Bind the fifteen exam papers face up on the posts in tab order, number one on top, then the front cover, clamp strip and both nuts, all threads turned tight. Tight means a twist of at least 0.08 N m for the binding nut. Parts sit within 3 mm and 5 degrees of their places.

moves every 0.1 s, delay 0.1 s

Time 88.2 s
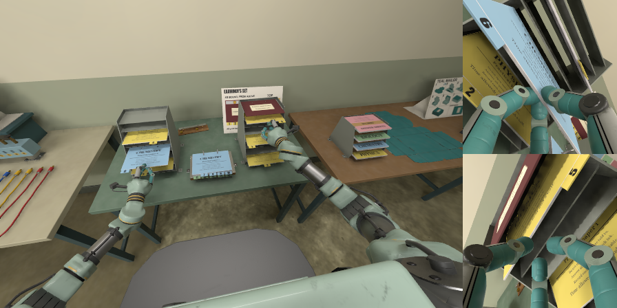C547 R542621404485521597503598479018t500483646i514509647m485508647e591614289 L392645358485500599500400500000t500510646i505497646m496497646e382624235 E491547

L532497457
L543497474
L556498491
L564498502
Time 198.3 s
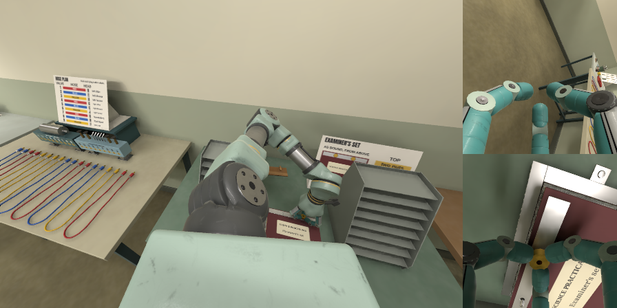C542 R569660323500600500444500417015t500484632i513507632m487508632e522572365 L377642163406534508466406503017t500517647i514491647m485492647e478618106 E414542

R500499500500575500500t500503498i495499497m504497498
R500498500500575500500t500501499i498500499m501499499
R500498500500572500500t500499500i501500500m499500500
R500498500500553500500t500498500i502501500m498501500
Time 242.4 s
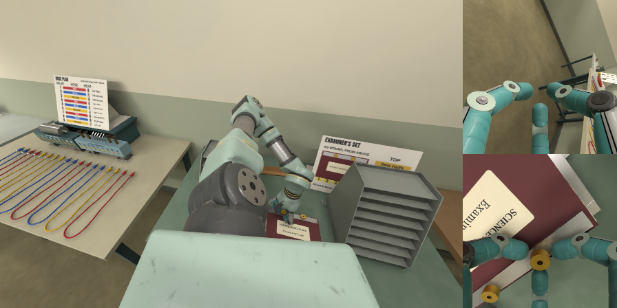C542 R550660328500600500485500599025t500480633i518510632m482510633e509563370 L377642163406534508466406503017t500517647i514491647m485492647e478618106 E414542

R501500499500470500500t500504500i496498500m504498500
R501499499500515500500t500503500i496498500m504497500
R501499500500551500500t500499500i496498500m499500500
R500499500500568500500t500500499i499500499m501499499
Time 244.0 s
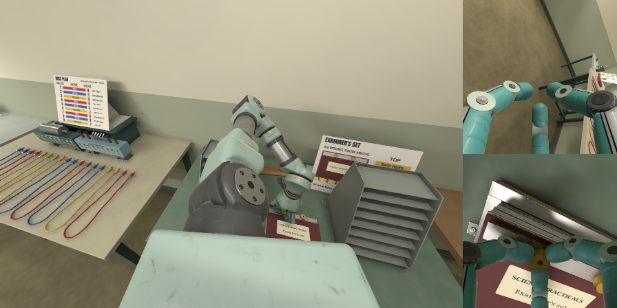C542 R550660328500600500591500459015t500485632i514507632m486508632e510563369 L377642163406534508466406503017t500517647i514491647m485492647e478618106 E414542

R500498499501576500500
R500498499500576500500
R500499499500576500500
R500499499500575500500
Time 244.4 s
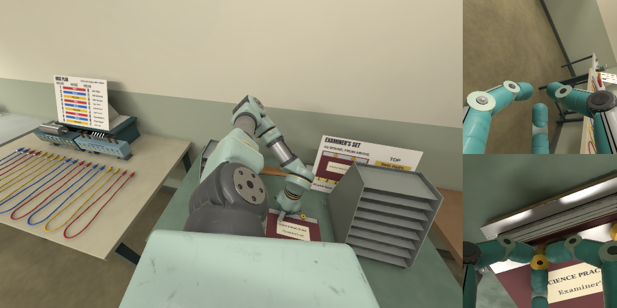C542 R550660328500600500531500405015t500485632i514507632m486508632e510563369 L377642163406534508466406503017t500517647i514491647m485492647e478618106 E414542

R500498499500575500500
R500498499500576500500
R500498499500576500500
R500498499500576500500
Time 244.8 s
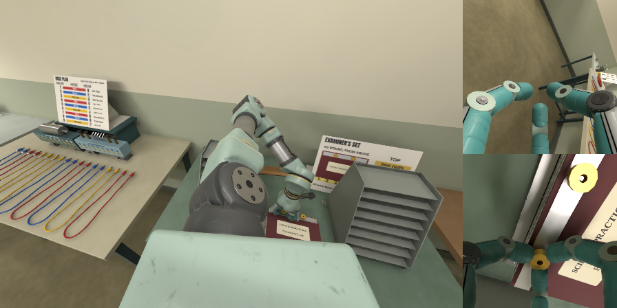C542 R550660328500600500452500412015t500485632i514507632m486508632e510563369 L377642163406534508466406503017t500517647i514491647m485492647e478618106 E414542

R500498499501576500500
R500498499501576500500t500503498i495498497m505497497
R500498499500576500500t500501499i498499499m502499499
R501498499500572500500t500499500i501500500m499500500
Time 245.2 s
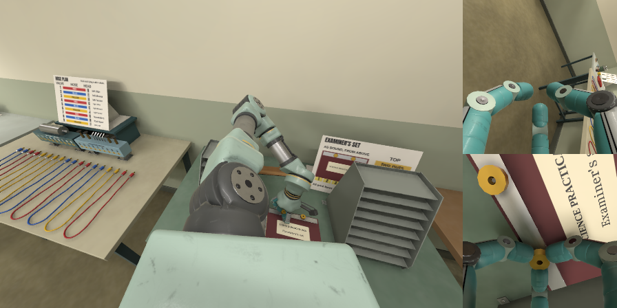C542 R550660328500600500403500476015t500484632i514507632m486508632e510562369 L377642163406534508466406503017t500517647i514491647m485492647e478618106 E414542

R501499499500553500500t500498500i502501500m498501500
Rt500497500i503502500m497501500
Rt500496500i504503500m497502500
R501499499500504500500t500496500m497502500
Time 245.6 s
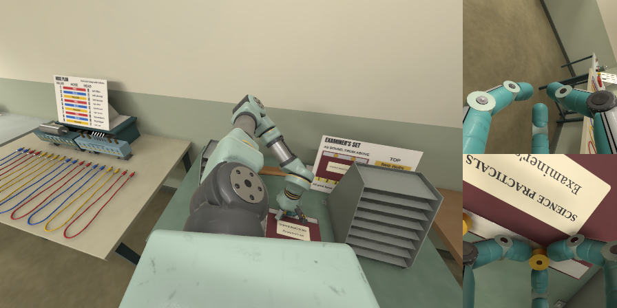C542 R550660328501600500405501530021t500481633i516508632m484509633e510562370 L377642163406534508466406503017t500517647i514491647m485492647e478618106 E414542

Ri502502500
hold
hold
R500499500500477500500
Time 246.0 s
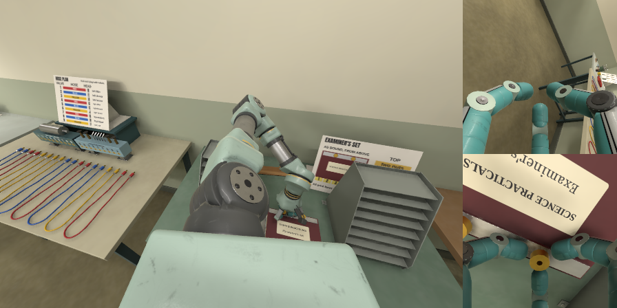C542 R550660328501600500405501532027t500478632i519511632m481511633e510562370 L377642163406534508466406503017t500517647i514491647m485492647e478618106 E414542

R500499500500454500500
R500499500500434500500
R501499499500427500500
R501499499500425500500
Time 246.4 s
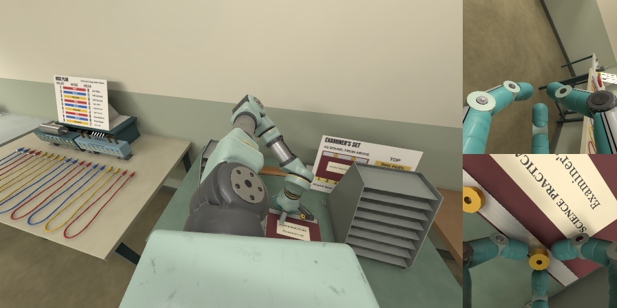C542 R550660328501600500401501486027t500478632i519511632m481511633e510562370 L377642163406534508466406503017t500517647i514491647m485492647e478618106 E414542

R501499499500425500500
R501499499500425500500
R501499499500424500500
R501499499500424500500
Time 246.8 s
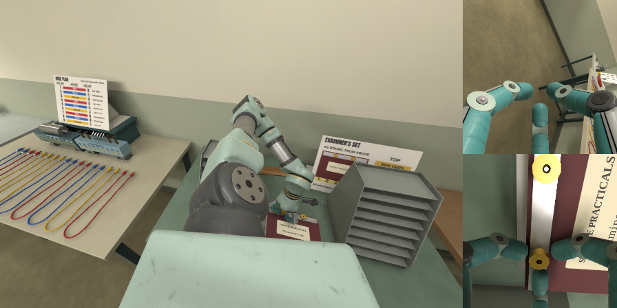C542 R550660328500600500442501418027t500478632i519511632m481511633e510563370 L377642163406534508466406503017t500517647i514491647m485492647e478618106 E414542

R501499500500424500500
R501499500500424500500
R501499500500424500500
R501499499500424500500
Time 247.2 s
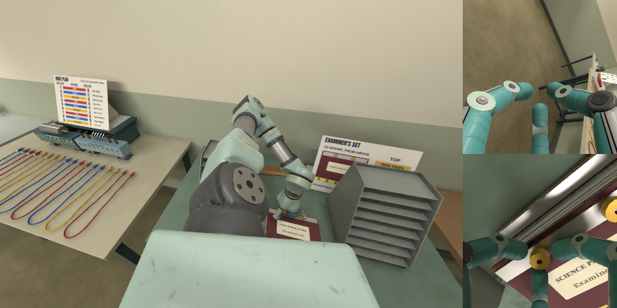C542 R550660328500600500510500401027t500478632i519511632m481511633e510563369 L377642163406534508466406503017t500517647i514491647m485492647e478618106 E414542

R500499499500425500500
R500499499500425500500
R500499499500425500500
R501499499500424500500
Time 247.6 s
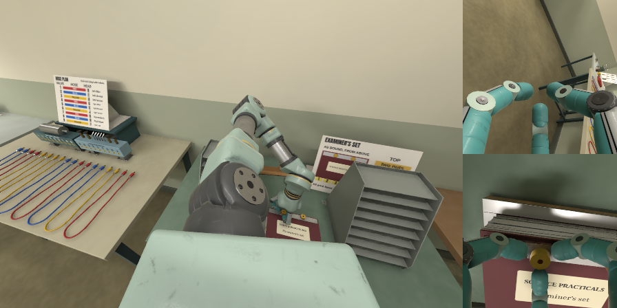C542 R550660328500600500580500440027t500478632i519511632m481511633e510563370 L377642163406534508466406503017t500517647i514491647m485492647e478618106 E414542

R501499499500424500500
R501499500500424500500
R501499500500424500500
R501499500500424500500
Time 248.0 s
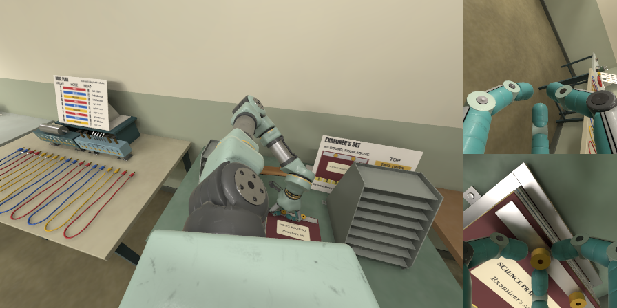C542 R550660328500600500596500528027t500478632i519511632m481511633e510563370 L377642163406534508466406503017t500517647i514491647m485492647e478618106 E414542

R501499499500424500500
R500499499500424500500
R500499499500424500500
R500499499499425500500
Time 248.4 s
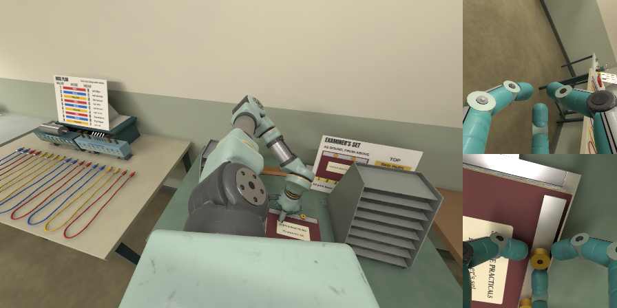C542 R550660328500600500545500589027t500478632i519511632m481511633e510563370 L377642163406534508466406503017t500517647i514491647m485492647e478618106 E414542

R501499499500425500500t500505500i497498500m504498500
R501499500500424500500t500506500i496498500m505497500
R501499500500431500500i496498500
R501499500500470500500t500504500i496498500m505497499
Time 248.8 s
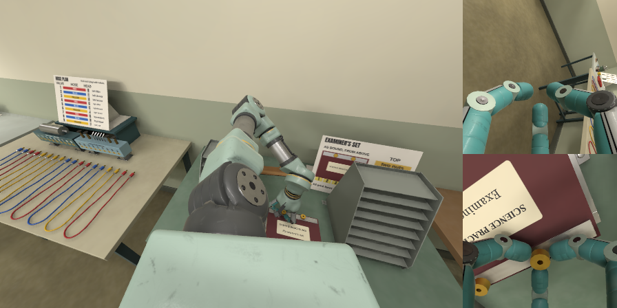C542 R550660328500600500465500594020t500483633i516509632m484509633e509563370 L377642163406534508466406503017t500517647i514491647m485492647e478618106 E414542

R500499499500514500500t500503500i496498500m501500499
R500499499500551500500t500499500i500499500m501500499
R500499499500568500500t500501499i497498498m504498498
R501500500500574500500t500503497i495497496m507495496
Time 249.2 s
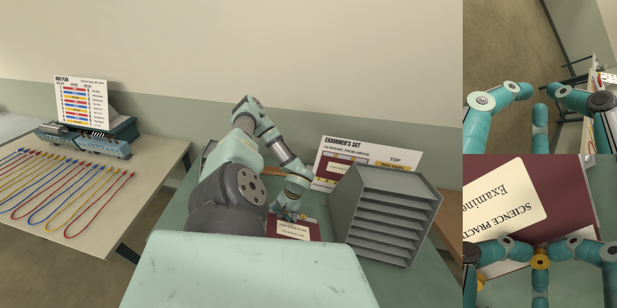C542 R550660328500600500475500597018t500483633i515508633m485509633e509563370 L377642163406534508466406503017t500517647i514491647m485492647e478618106 E414542

R501499499500575500500t500505496i493497495m508494494
R501499499500576500500i493498496m507494495
R501499499500576500500
R501499499500576500500t500504498
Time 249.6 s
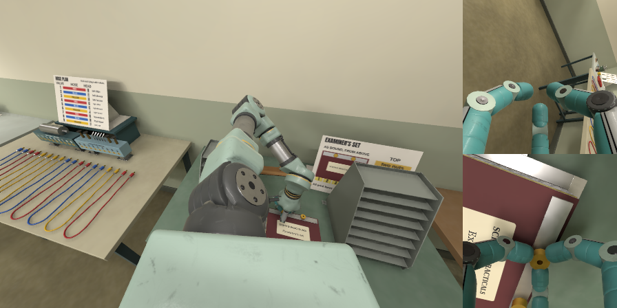C542 R550660328500600499553501585015t500484632i514507632m487508632e509563369 L377642163406534508466406503017t500517647i514491647m485492647e478618106 E414542

R501498499500576500500
R500498499500576500500
R500498499501576500500
R500499499501576500500
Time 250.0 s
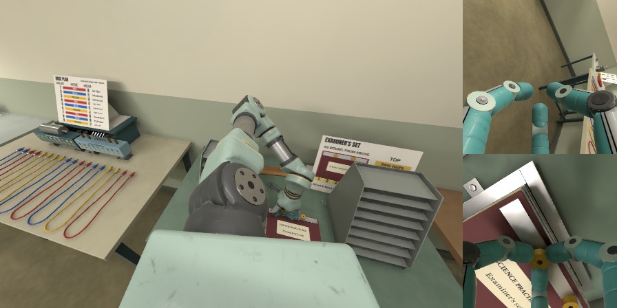C542 R550660328500600499598501519015t500484632i513507632m486508632e510563369 L377642163406534508466406503017t500517647i514491647m485492647e478618106 E414542

R500499499501576500500
R500499499500576500500
R500498499500576500500
R501498499500576500500
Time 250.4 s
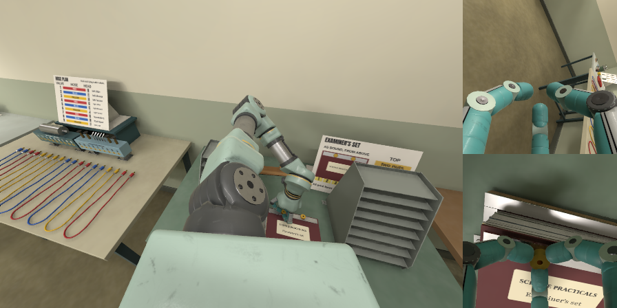C542 R550660328500600500581500441015t500484632i513507632m487508632e510563369 L377642163406534508466406503017t500517647i514491647m485492647e478618106 E414542

R500498499500576500500
R500499499500576500500
R500499499500576500500
R500498499500575500500
